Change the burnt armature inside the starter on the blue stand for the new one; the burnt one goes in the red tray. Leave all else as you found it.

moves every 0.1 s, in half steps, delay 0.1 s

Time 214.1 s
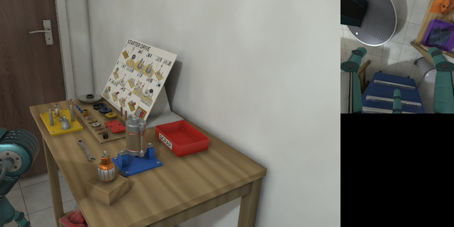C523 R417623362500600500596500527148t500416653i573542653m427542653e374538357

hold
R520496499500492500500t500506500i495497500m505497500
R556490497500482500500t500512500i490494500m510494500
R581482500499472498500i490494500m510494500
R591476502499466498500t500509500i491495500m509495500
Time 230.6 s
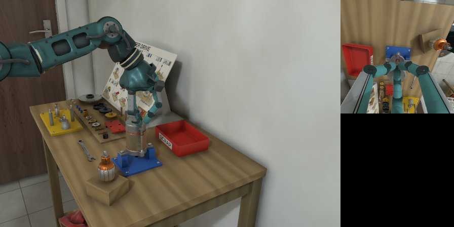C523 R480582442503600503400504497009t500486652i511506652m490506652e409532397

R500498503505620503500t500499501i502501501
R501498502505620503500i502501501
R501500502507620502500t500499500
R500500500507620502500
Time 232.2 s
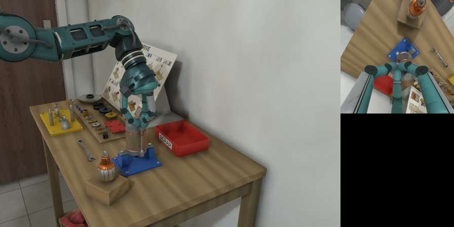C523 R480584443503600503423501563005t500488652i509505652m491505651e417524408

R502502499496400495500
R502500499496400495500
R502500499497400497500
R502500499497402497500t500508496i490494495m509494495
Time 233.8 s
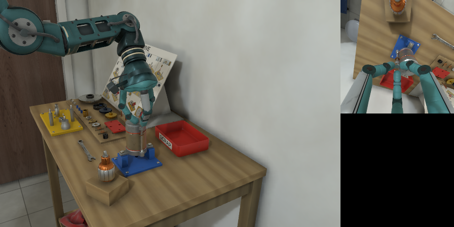C523 R480582443506600505466498594014t500485652i513508652m487508652e420521411

R503504500504588505500t500504500i496498500m504498500
R503510500498542507500
R502512499497486505500t500504500i496498500m504498500
R500508500496436501500t500501499i498499498m502499498
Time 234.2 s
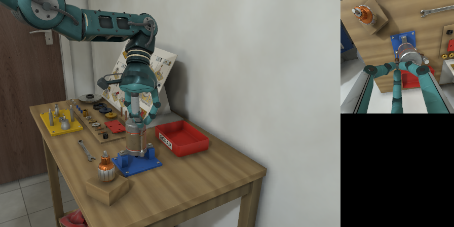C523 R480584443505600503515496599009t500487652i511506653m489506652e431509416

R497504500496408498500t500505497i493496496m506497496
R497502500496400495500t500509495i489494493m510494493
R499502498496400495500t500510495i488493493m511494493
R499502498496400495500
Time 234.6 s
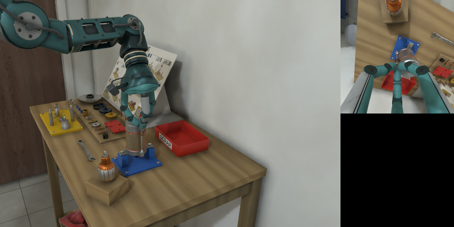C523 R480584443504600504453499588006t500488652i510506651m491505651e423518412

R500500497496400495500i489494494m510494494
R500500497496400495500
R502500499495402497500
R502500499495402497500
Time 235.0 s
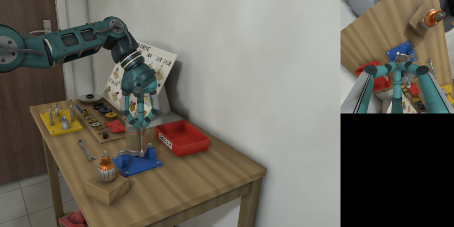C523 R480584443503600503404503526005t500488652i510506651m491505651e412529402

R502500499497400497500
R502500499497400497500i490494494m509494495
R502496499499426496500t500504498i495497497m504497498
R502488499500466497500t500499500i501500500m500500499
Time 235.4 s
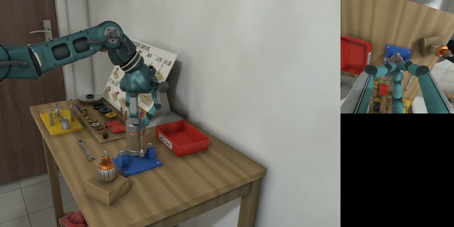C523 R480584442504600502406504466005t500488651i510506651m491505651e409532396

R502486499500518500500m499500500
R500492500503568503500t500498500i501501500
R498500501504600505500t500498501i502501501m498501501
R501500502505614503500t500498501i503502501m497502501
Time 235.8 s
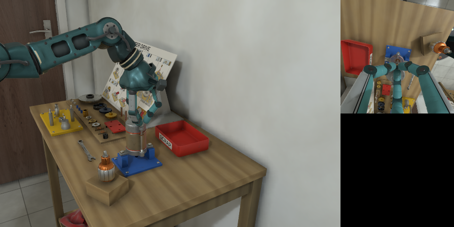C523 R480582442504600503401504489007t500487651i511506651m491505651e409532396

R500498503505618503500t500498501
R500500503507620502500m497502501
R501500502507620502500
R500500500507620502500t500499500
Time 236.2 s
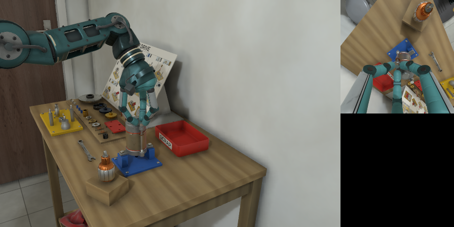C523 R480583443505600504426500568013t500485652i513508652m488507652e415526405

R500498500507618502500
R502498499507618505500
R502498499507598505500
R502498499503554503500
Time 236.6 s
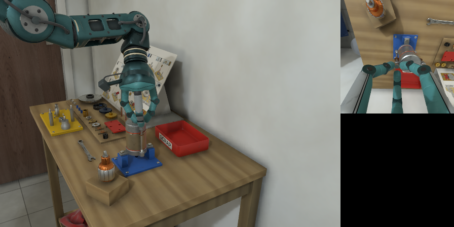C523 R480582443506600505502495600014t500484652i513508652m487508652e426515414

hold
hold
hold
R501508502498496501500t500505500i496498500m503498501
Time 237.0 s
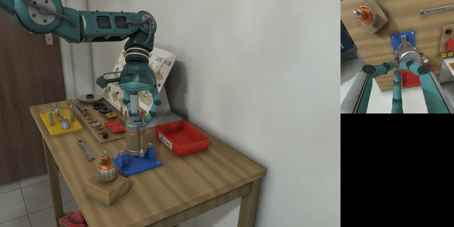C523 R480582442506600505516495599014t500484652i513508652m487508652e430511415

R503516500497486503500
R503512500497454503500i496498500m504498500
R501504502497422500500t500502499i497498498m503498498
R500502500495406497500t500507496i492495495m507496495
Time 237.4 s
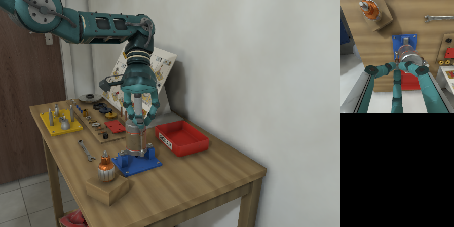C523 R480584443503600504486497599008t500487653i511506653m490506653e427514415

R500502500495402494500t500511494i488493492m511493492
R500502500496400495500
R500500500496402495500
R500500500496402495500m510494494
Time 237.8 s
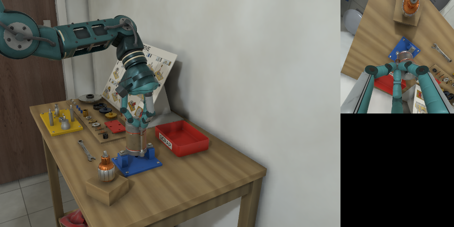C523 R480584443503600503430500572005t500489652i510506651m491505651e419522409

R500500500496404495500
R500500500495402497500
R500500500496402498500
R500500500497402497500
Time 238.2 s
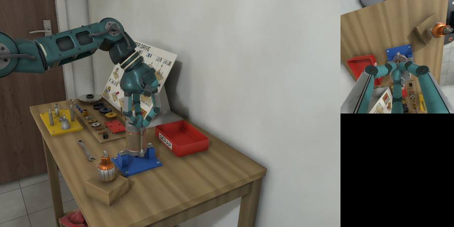C523 R480584443503600502400503500005t500489652i510506651m491505651e410531399

R500498500497410497500t500507496i491495495m507496496
R500492500497442497500t500502499i497498499m502498499
R502484499500484497500t500499500i501500500m499500500
R500486500503540500500t500499500
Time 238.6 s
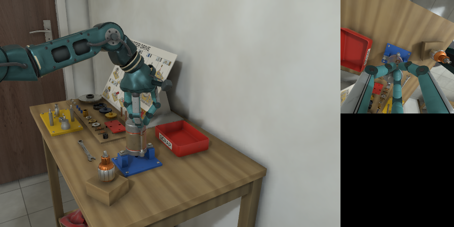C523 R480584443504600502409505459007t500488652i510506652m490506652e409533395

R497494500504586505500t500497500i502501499m498501499
R498500501504610505500t500497500i502501500m497502500
R503500500503618503500t500497500i503501501m497502501
R503500500504618502500m497502502
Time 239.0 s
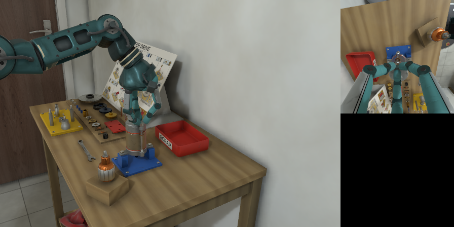C523 R480582442503600503402503519010t500486652i512507651m489506651e410531399

R503500500507618502500
R500500500507618502500
R500500500507618502500
R500500500507616502500
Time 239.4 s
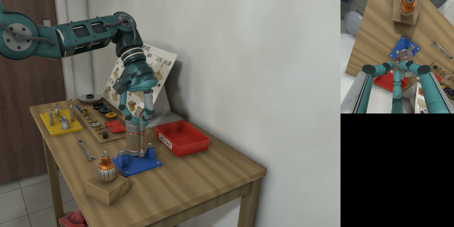C523 R480582443506600505459498591014t500484652i513507652m487508652e421520411

R502500499507612505500t500501500i499499500m502499500
R503506500502574506500t500504500i496498500m504498500
R503512500498526507500
R500512500497470503500t500504500m503498500
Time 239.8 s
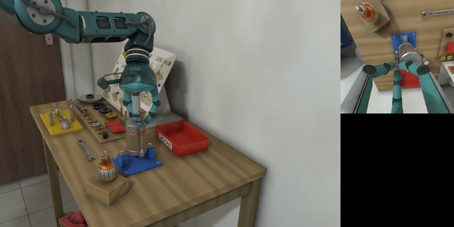C523 R480583442505600504512496599010t500487652i511506652m489507653e429511415

R500504500496428498500t500501499i497499498m503498498
R497502500496406495500t500504498i493496496m506496496
R499502498496400495500t500507495i489494493m510494493
R499500498495400497500t500509495i488493493m511494493
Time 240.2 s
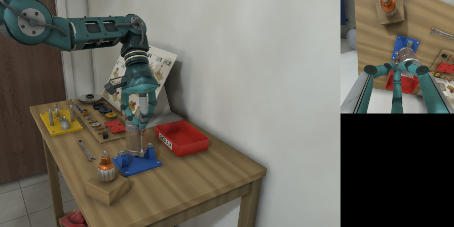C523 R480584443504600504462498593007t500487652i510506652m491505652e424516413

R500500500495400497500t500509495i488493493
R500500497496402495500
R500498497496402495500
R502498499496402495500
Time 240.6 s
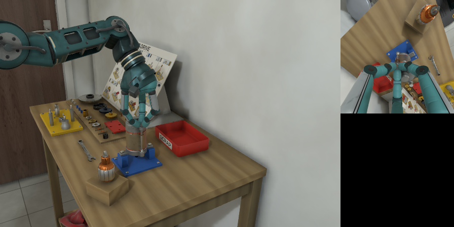C523 R480584443504600503411502545005t500488651i510506651m491505651e415527405

R502500499497402497500
R502500499497402497500
R502498499497408497500t500507497i491494495m508495496
R502492499499438496500t500503499i496498498m503498498
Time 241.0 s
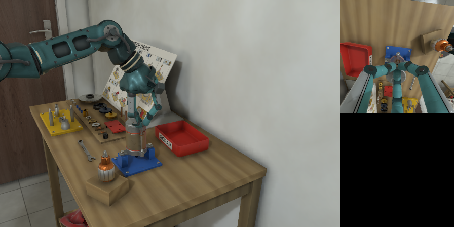C523 R480584443504600502403504476005t500488651i510506651m491505651e409532397

R503484500500478497500t500499500i501500500m499500500
R503486500501536502500i501501500
R500492500504584505500t500498500m500500499
R498500501504608505500t500498501i503502501m497502501
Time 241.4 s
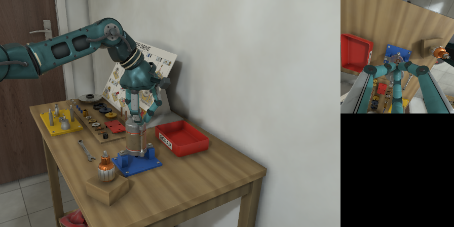C523 R480582442504600503403504476007t500487651i510506651m491505651e409533395

R500500503505614503500t500498501m496502501
R500500503504618502500t500498501
R498500501506618500500
R501500502507618502500i501501500
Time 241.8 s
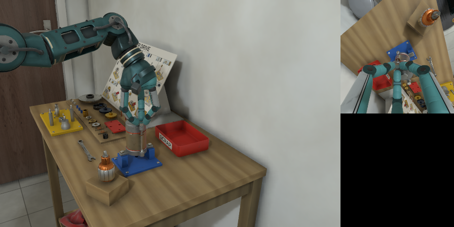C523 R480582443504600503417502556012t500485652i512507652m488507652e414528404

R500500500510618502500t500499500m499501500
R502498499508618504500
R502500499507614505500t500501500i499499500m501500500
R503504500502578506500t500504500i496498500m503498500
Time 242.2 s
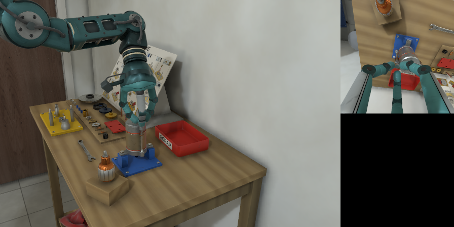C523 R480582443506600505487496599015t500484652i513508652m486508652e423518412

R502512499498532507500
R500512500495474504500t500504500m504498500
R500506500496430498500t500502499i497499499m502499499
R498502501497408497500t500505497i493496495m506497496
